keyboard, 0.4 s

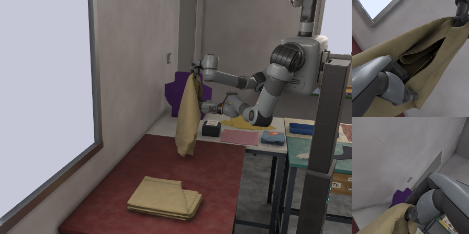R 110 399 1956, -17 83 54, -24 -56 79, 1, tips 13 35 124, 24 50 125, 6 55 126, -13 48 121. L 149 567 1989, -50 0 87, 87 -5 49, 0, tips 16 -36 125, 24 -52 125, 6 -54 126, -13 -51 121. Base. Camera 911, 1 32 95, 100 -3 0

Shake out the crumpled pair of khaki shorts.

R> x1 L> x1 thumb 3 -20 -9 index 0 11 -5 middle 0 5 -4 ring -1 2 -1
